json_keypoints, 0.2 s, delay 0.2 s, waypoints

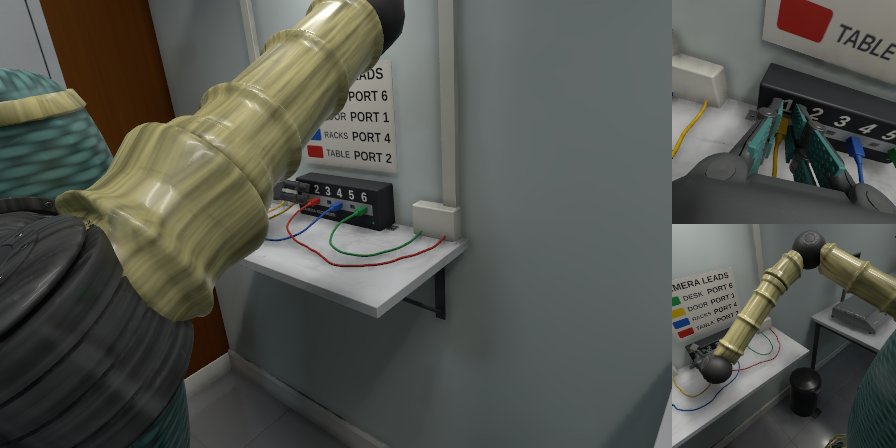R 702 338 73, 90 6 -43, 6 -100 0, 15. Camera 41 -528 400, 62 69 -36, 71 -69 -11
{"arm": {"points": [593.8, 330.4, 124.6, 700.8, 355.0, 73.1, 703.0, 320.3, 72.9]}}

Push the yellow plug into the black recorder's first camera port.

{"arm": {"points": [590.8, 329.4, 123.3, 697.8, 361.6, 73.5, 701.3, 313.7, 73.2]}}
